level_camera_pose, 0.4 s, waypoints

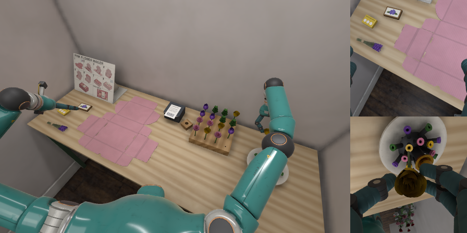R 455 672 465, 13 91 -39, 88 -29 -38, 28, tips 0 -23 145, 12 21 147, -12 23 146. L -539 512 502, -18 77 62, 97 23 -1, 126, tips 0 75 145, 12 -74 147, -12 -74 147. Base. Camera 898, -1 76 64, 100 2 0
R614668366513591461588471462028t500500500i500500500m500500500 L365628375482577562597523499126t500500500i500500500m500500500 B500500500

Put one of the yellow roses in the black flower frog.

R615673365514591462588471462013t500502499i500497499m500498500
